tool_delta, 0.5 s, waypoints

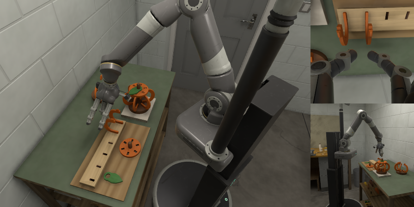R -214 772 694, -19 98 2, -33 -5 -94, 20, tips 0 -23 175, 30 124 157, 0 21 178, -30 125 157. Base. Camera 971, 3 72 69, 100 -4 0

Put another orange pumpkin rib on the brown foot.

R515518513498502491501t500500500i500500500m500499500r500500501 B500500500
